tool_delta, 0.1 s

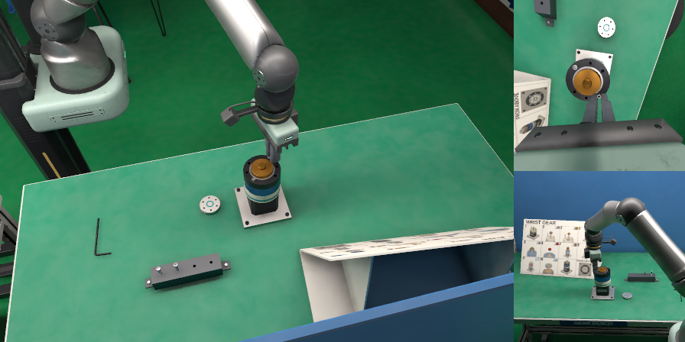R 24 682 568, 0 100 0, -45 0 90, 7. Camera 827, -1 79 61, 100 2 0

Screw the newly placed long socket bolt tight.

R500499500501500506510
